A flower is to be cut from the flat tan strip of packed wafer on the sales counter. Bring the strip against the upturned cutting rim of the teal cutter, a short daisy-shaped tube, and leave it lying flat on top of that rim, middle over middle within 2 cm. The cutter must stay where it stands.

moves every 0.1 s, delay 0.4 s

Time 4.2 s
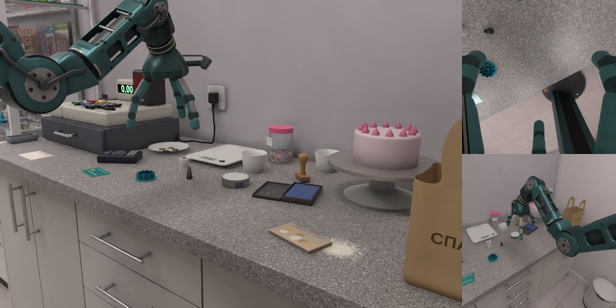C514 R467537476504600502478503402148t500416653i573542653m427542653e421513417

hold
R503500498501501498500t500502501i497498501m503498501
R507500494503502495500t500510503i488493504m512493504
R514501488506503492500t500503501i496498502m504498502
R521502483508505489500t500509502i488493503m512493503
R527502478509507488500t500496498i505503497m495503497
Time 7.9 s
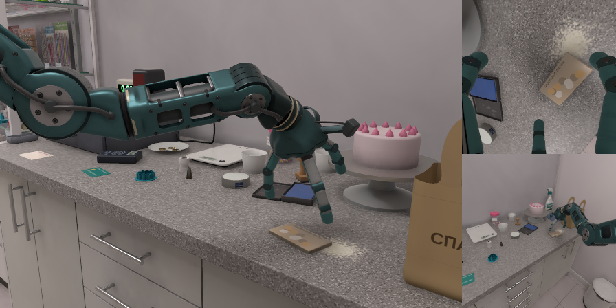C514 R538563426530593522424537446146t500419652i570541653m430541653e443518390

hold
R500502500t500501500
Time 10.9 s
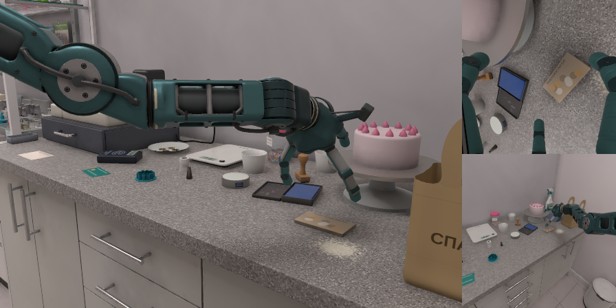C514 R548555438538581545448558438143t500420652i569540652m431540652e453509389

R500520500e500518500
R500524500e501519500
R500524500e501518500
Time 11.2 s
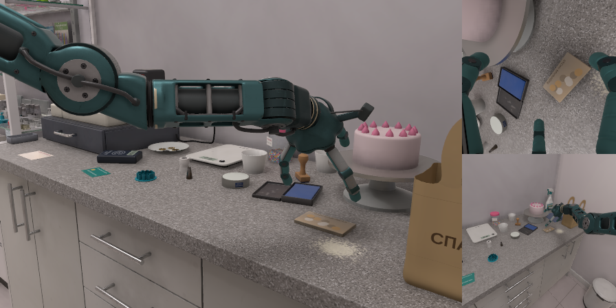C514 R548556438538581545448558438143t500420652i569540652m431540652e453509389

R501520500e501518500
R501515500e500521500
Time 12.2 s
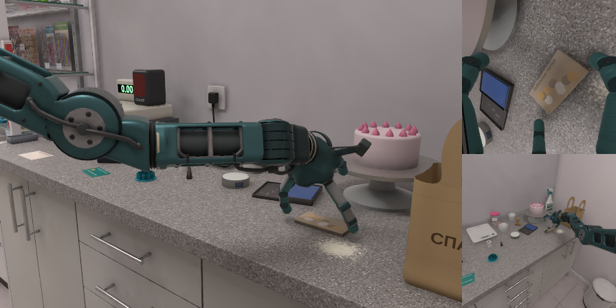C514 R548571438538581545448558438143t500420652i569540652m431540652e453524389

Rt500509499i492495499m508495499
R500504500t500509500i496498500m508495500
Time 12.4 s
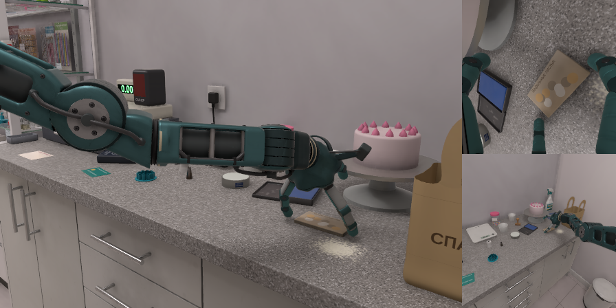C514 R548573439538581544447558438138t500422653i567539653m433538653e454521390

Rt500506500i496498500
Rt500496501i496498501
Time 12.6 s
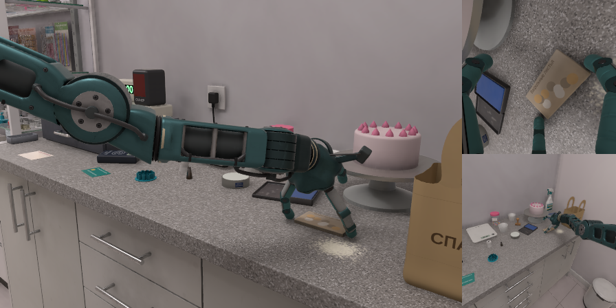C514 R548574439537582544447558438132t500425653i564537653m435537653e456519390

Rt500495501i495497501m505497501
hold
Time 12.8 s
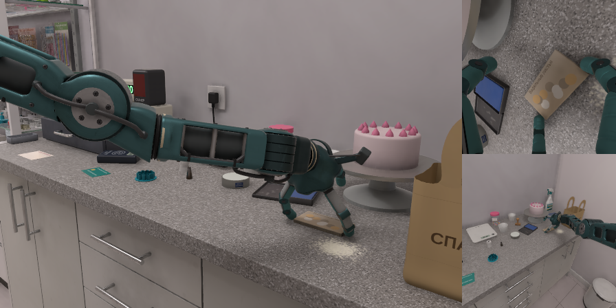C514 R548575439537582544447558438120t500432652i559534652m440534652e456518390

R499502499
R496501495497499502500
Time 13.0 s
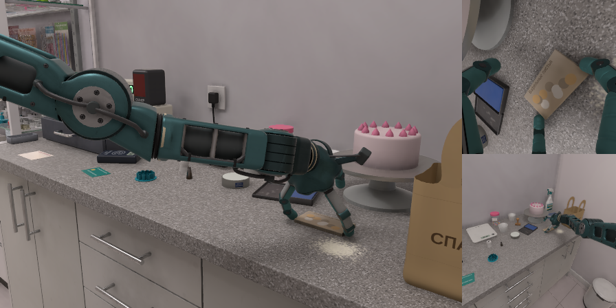C514 R548575439537582544447558438117t500435653i559534652m441534652e456517390

R491501490494499505500m504498501
R487502485492500507500
R485502482490500508500
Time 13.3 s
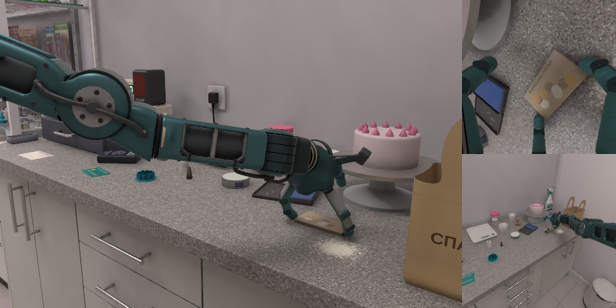C514 R548575439537582544447558438120t500430653i558534653m441534652e456517390

R487502484491500507500
R491502488493500506500
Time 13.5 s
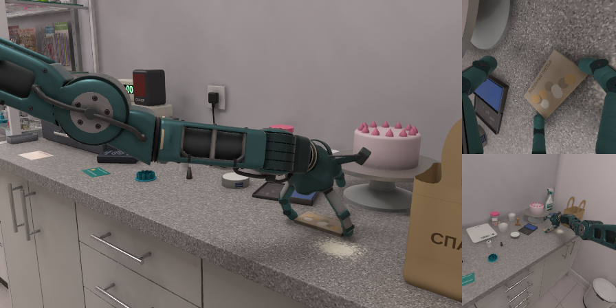C514 R548575438536583543447556436119t500430654i558533653m442533652e455520390

R496501494t500499500i499500501m501500501
Rt500496499i505503500m495503500
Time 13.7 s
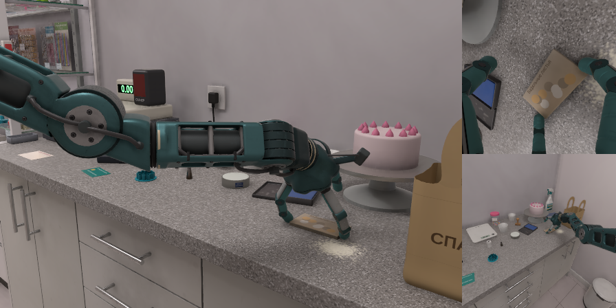C514 R545575435531587538444549433119t500430654i558533653m442533653e453524389

Rt500494499i508505500m492504500
Ri508505499m492505499
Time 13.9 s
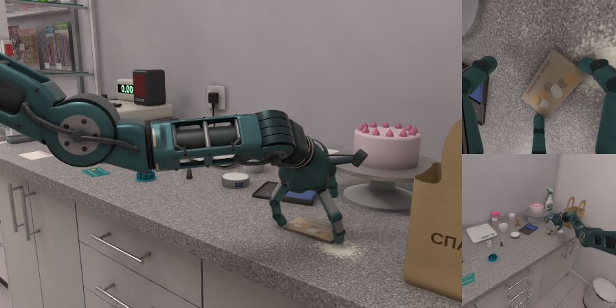C514 R542576431527591531442541430119t500430654i558533653m442533653e451526388

Rm493504499
Rm495503499
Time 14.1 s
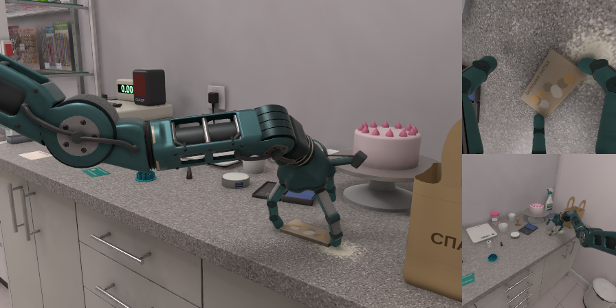C514 R541576429524593529441537429120t500429654i558533653m442534653e451526388

Ri502501500
Rt500499500m497502499
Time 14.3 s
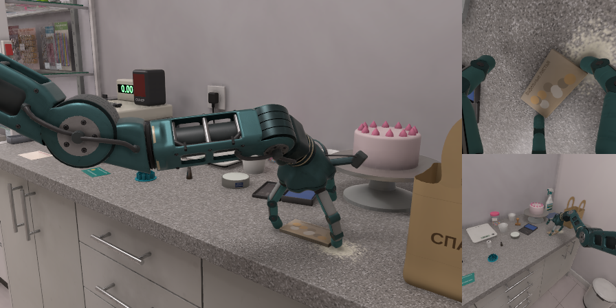C514 R541576429524593529441537429127t500426653i562536653m439535653e451526388

R502499503t500498500i502501500m496502499
R504497505m498501500
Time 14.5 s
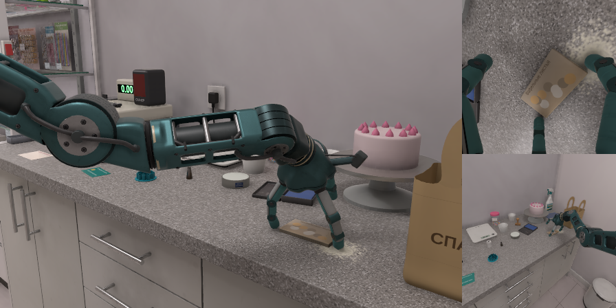C514 R541576429524593529441537429135t500424653i566538653m434538653e451526388

R506498507m501500500
R506501507m502499501
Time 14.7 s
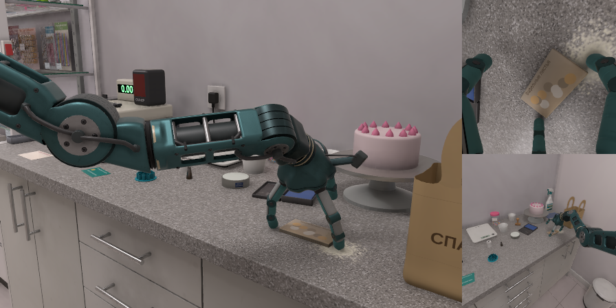C514 R541576429524593529441537429138t500423652i567539652m433539652e452526388

R504503504
R501504501
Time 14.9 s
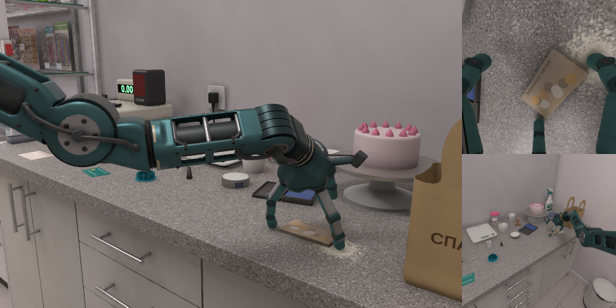C514 R541576429524593528441537429141t500422652i568539652m431540652e452525389

hold
Ri499500500m501499500
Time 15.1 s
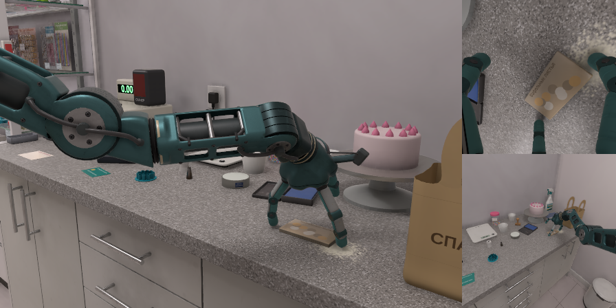C514 R542575431524593529441537429142t500421652i568539652m430540652e453523389

R500504500
Rm502499500
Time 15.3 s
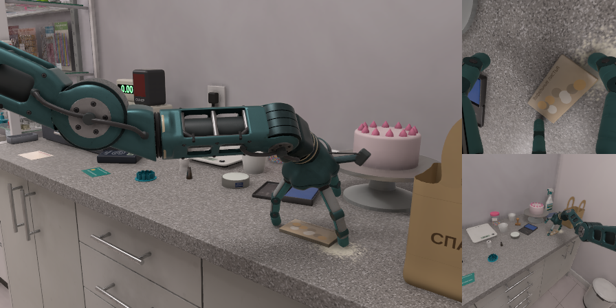C514 R543576432524593529441537429142t500421652i569540652m431540652e455520390

hold
Rt500503500i497498501m504498501
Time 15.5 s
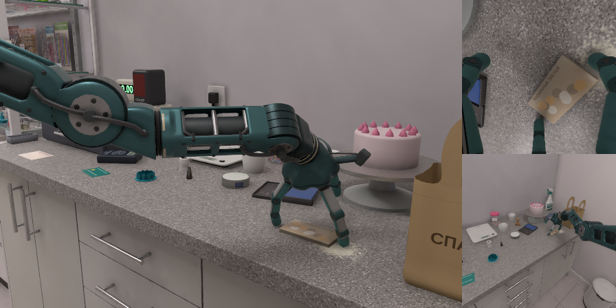C514 R543576432524593529441537429142t500421652i569540652m431540652e455520390

R500504500t500508500i492495501m509495501
R501505501t500511500i489493501m512493501
Rt500509500i489494500m512493501
Rt500506500i495497500m506497500
Rt500504500i495497500m505497500
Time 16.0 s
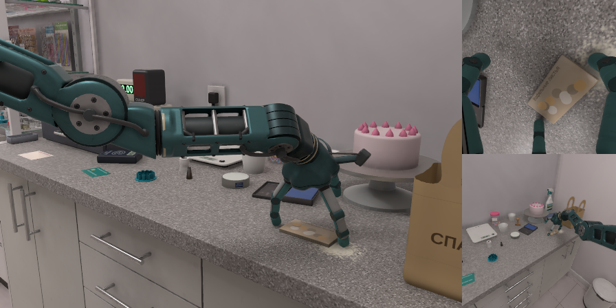C514 R543576432524593528441537429141t500422652i569540652m431540652e455520390

Rt500494500i496498501m505497501
Rt500494500i495497501m506497501
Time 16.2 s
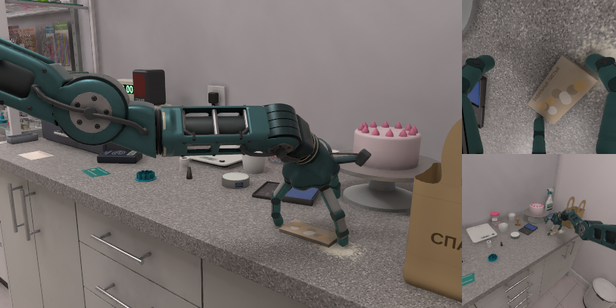C514 R543576432524593528441537429130t500429653i564537652m436537652e455519391

Rt500499500i492495501m509495501
hold
